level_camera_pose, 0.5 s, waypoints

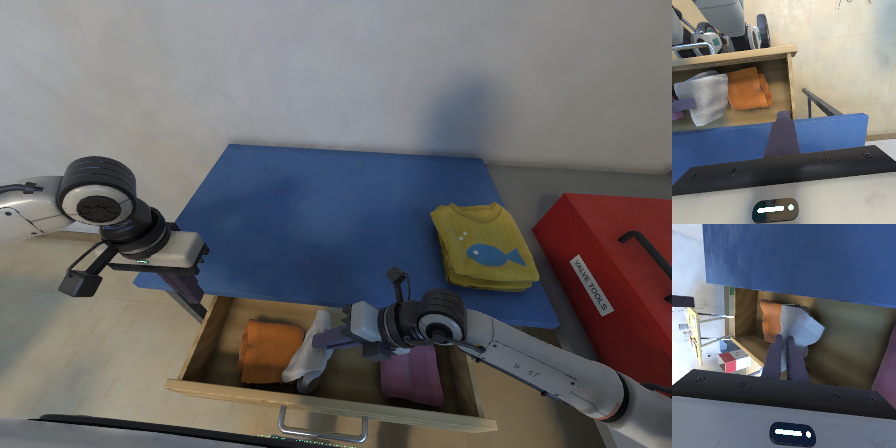R -29 549 163, -70 71 7, 70 71 -7, 9. L -266 451 219, 0 100 0, -100 0 7, 0. Base. Head 6 49. Camera 1319, 0 75 66, 100 0 0
R493637291430571507570571493009 L433613305500600500400500507000 B500500500 E500500

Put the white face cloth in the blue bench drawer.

R507646289427568508568573493005 L434613305 E499500
